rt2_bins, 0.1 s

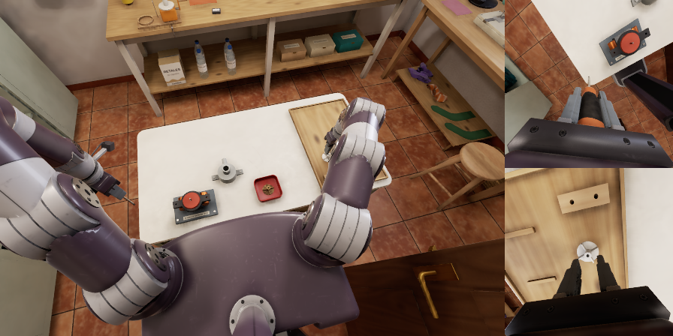R 455 -494 74, -1 0 -100, 1 100 0, 31. L 349 334 311, 0 1 -100, -66 -75 -1, 30. Base. Head -13 63. Camera 5 -15 970, 44 -11 -89, -23 -97 0

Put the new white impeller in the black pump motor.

0 128 128 121 128 128 128 171 128 128 128 128 128 128 255 128 128 128 128 128
